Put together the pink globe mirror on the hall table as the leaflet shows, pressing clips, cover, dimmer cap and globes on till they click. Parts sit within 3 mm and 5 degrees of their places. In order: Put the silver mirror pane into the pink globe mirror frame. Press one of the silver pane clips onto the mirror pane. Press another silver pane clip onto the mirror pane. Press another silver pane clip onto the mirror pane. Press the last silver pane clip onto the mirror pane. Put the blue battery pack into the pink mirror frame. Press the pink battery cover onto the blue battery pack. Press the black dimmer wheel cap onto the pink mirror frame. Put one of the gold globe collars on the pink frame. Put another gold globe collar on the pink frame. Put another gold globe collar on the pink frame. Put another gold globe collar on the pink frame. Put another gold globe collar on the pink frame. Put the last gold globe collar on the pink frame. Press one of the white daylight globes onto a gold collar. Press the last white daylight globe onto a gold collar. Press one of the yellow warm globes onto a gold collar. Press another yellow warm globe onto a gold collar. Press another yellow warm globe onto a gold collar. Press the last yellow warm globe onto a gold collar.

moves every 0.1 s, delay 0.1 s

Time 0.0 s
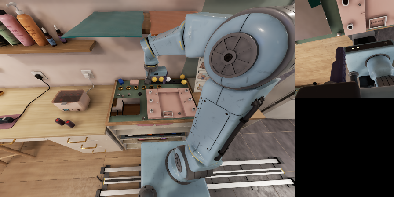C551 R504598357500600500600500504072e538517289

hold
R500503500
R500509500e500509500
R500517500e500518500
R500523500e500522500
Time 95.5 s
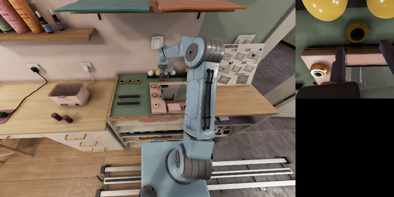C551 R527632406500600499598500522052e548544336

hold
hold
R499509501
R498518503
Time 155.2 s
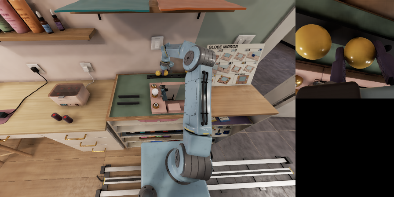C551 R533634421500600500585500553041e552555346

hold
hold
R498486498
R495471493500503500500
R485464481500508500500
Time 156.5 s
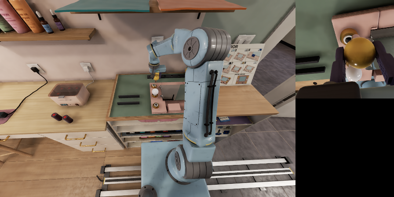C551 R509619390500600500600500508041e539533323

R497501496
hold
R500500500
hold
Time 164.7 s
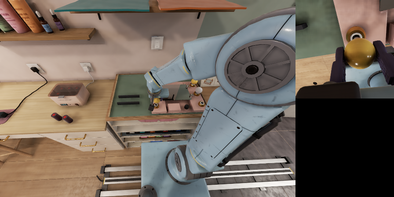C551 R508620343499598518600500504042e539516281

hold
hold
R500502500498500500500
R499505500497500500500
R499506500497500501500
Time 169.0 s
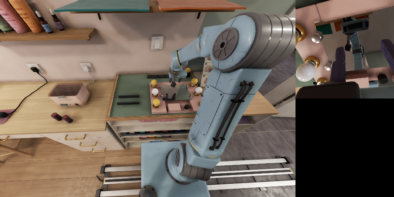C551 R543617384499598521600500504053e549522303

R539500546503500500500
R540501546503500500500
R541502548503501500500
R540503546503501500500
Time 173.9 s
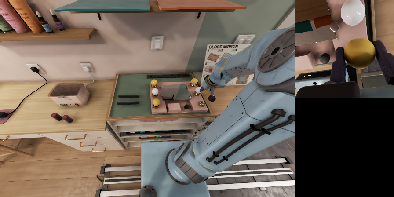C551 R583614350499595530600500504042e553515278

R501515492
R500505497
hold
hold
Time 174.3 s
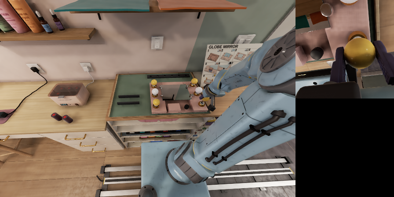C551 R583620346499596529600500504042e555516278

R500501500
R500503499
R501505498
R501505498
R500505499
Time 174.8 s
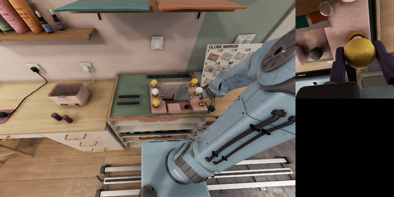C551 R583621346499596529600500504042e555516279

R500505500
R500506500
R500506500
R500505500
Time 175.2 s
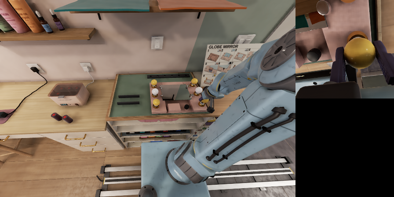C551 R583623346499596529600500504042e556516280

R500505500
R500506500
R500506500
R500505500
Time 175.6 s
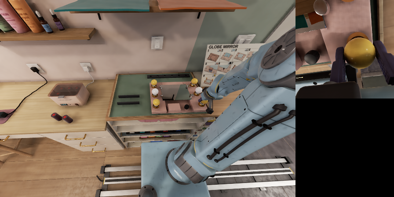C551 R583626346499596529600500504042e558517282

hold
R499502500
R499501500
hold
hold
R500500500
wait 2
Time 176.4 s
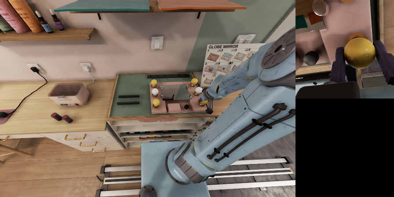C551 R583626346499596529600500503042e558517282

hold
R500500500500500500514
R500500500500500500507
hold
hold
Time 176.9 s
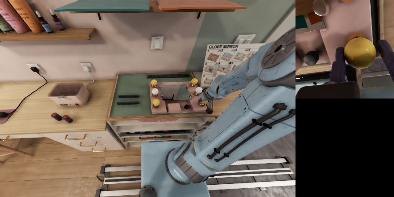C551 R583626346499596529600500503049e558517282

R500500500
R499500500
R498497499
R498485499
R499472497499500500500
R500462490494500500500
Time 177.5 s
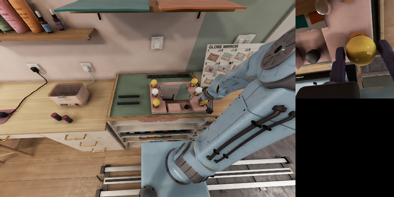C551 R583623346499596529600500503049e556516280

R501458483489500499523
R501456477485500499500
R501458474484500499500
R502465478486500500500
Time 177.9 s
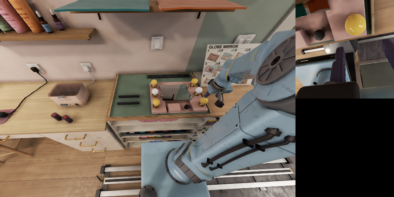C551 R583606339500599516600500504060e546514270

R501473483489500500500
R501486491494500500500
hold
R500500500
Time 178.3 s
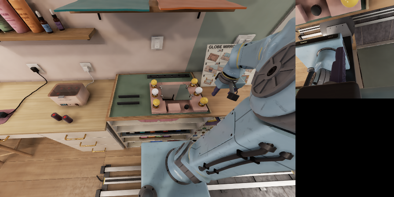C551 R583594332500600501600500503072e542514266

hold
hold
hold
hold
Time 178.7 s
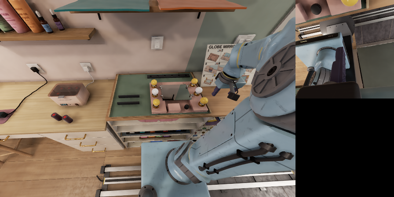C551 R583594331500600501600500504072e542514266

hold
hold
hold
hold
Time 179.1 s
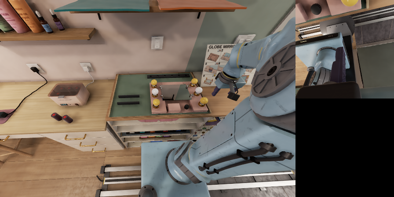C551 R583594331500600501600500504072e542514266

done
